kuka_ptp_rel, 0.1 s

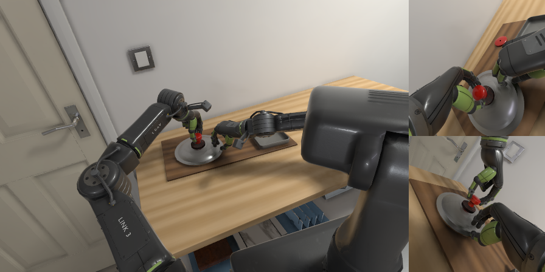R joints 102 29 -98 99 51 -40 58, 584 23 37, 35 23 -91, 73 54 42, 11, tips 15 34 124, 24 60 126, 6 60 126, -10 40 66, -21 39 60. L joints 105 28 -88 71 -91 67 -163, 624 99 80, 1 0 -100, -88 48 -1, 32, tips 15 -23 124, 23 -70 125, 6 -70 125, -10 -40 59, -21 -40 53. Torso joints 223. Base. Camera -75 172 531, 83 -12 -55, -23 -96 -14

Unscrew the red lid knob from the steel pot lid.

R: GRIP(25.6)
L: PTP_REL {A1 0.45, A2 -0.12, A3 -0.68, A4 0.57, A5 -1.18, A6 0.16, A7 3.13}
L: GRIP(17.1)
